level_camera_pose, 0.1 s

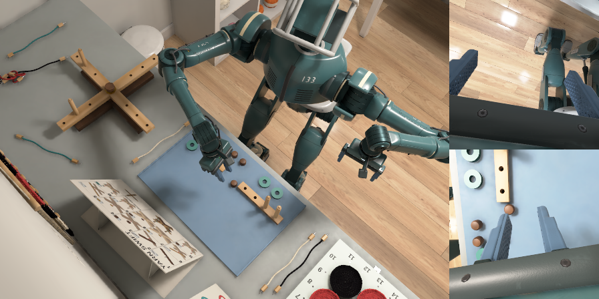R 41 1390 606, 32 92 -22, -56 -1 -83, 34. L 472 1340 610, 0 100 1, -82 0 57, 110. Base. Camera 2370, 3 89 45, 100 -3 0
R510848402532592478444499417034 L618835403500600501418500557110 B500500500

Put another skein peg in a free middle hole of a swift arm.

R523850396533593483455499410034
